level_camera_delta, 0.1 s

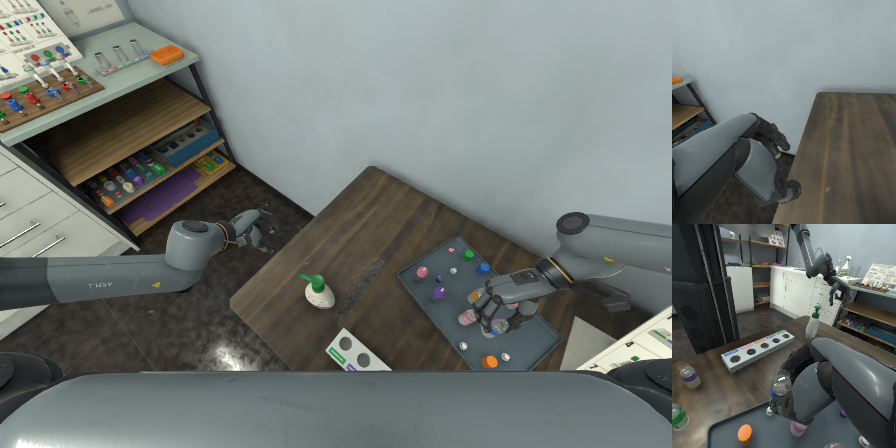R 338 580 123, -9 87 -49, -98 -1 18, 21, tips 17 27 123, 25 66 125, 6 64 124, -14 43 57. L -164 588 339, 44 90 1, 0 1 -100, 44, tips 17 -17 124, 26 -77 125, 6 -78 125, -13 -40 66. Base. Head 0 57. Camera 727, 0 84 54, 100 0 0

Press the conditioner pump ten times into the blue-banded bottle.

R501500499500500500485t503520494i499488497m500491496r500499500 L501500500500500500499t500500500i500500500m500500500r500500499 B498500472
